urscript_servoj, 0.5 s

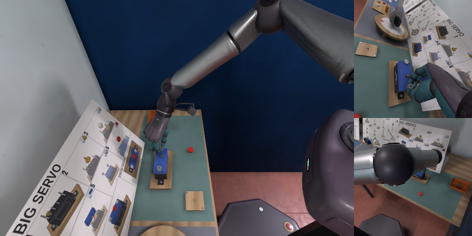R joints 28 80 48 80 -19 38 -89, 555 124 92, 0 0 -100, -4 100 0, 8, tips 15 33 124, 23 58 125, 6 54 124, -10 43 56, -22 42 51. Torso joints 793. Base. Camera 257 384 616, 46 -57 -69, -79 -61 -3
servoj([0.4939, 1.3998, 0.8317, 1.3900, -0.3253, 0.6697, -1.5588])
rq_move(233)
set_thumb([0.015, 0.033, 0.124])
set_index([0.023, 0.058, 0.125])
set_middle([0.006, 0.054, 0.124])
set_ring([-0.010, 0.043, 0.056])
set_little([-0.022, 0.042, 0.051])
set_torso([0.793])
set_base([0.000, 0.000, 0.0000])

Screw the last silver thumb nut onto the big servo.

servoj([0.1746, 1.1027, 0.4336, 1.8398, 0.3972, -0.4306, -0.7868])
rq_move(255)
set_thumb([0.016, 0.053, 0.117])
set_index([0.021, 0.047, 0.120])
set_middle([0.006, 0.048, 0.121])
set_torso([0.790])
set_base([0.000, 0.000, -0.0001])
